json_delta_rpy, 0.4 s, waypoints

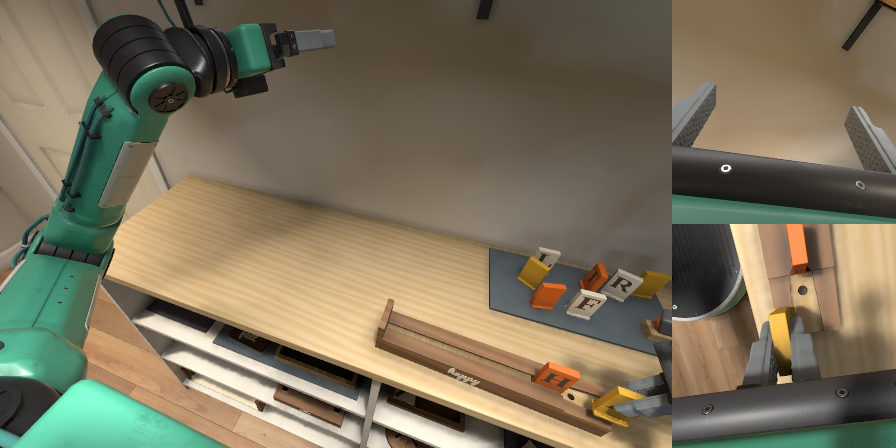R 438 -309 103, 1 34 -94, 100 -6 -1, 11. L 578 259 493, 93 -35 -7, -31 -90 32, 110. Base. Camera 133 29 595, 70 27 -66, 35 -94 0

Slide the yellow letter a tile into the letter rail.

{"right": {"position": {"x": 22.3, "y": -1.5, "z": -12.5}, "rotation": {"roll": 0.0, "pitch": -0.3, "yaw": -0.1}, "grip": 0.00}, "left": {"position": {"x": -0.5, "y": 0.0, "z": 0.2}, "rotation": {"roll": 0.0, "pitch": -0.1, "yaw": 0.0}}}
